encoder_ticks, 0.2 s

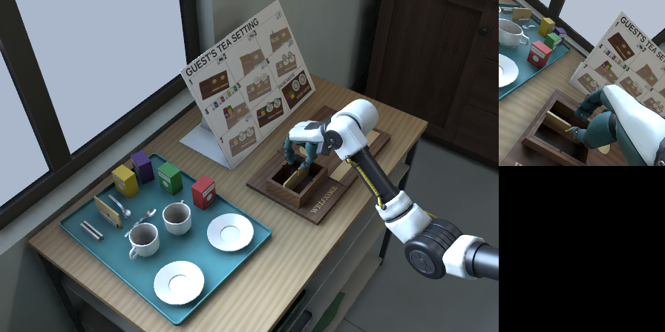R joints 64 3 75 10 -85 -5, 731 -232 103, 9 5 -99, 99 12 10, 16, tips 15 31 125, 23 62 125, 7 62 125, -10 40 66, -21 39 59. Torso joints 178. Base. Camera 177 518 1061, 48 -50 -72, -73 -68 -1
2779,2085,2896,2161,1086,1986,16,15,31,125,23,62,125,7,62,125,-10,40,66,-21,39,59,178,0,0,2048

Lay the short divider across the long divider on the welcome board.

2780,2085,2891,2160,1089,1985,16,15,31,125,23,62,125,7,62,125,-10,40,65,-21,39,60,178,4,-1,2064
